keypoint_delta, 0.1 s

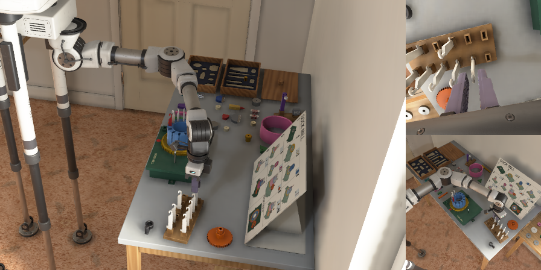R 39 1158 1286, 0 100 0, 27 0 96, 16. Base. Camera 1272, 3 59 80, 100 -5 0

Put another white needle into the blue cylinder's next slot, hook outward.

R500513500500500500500500500 B500500500
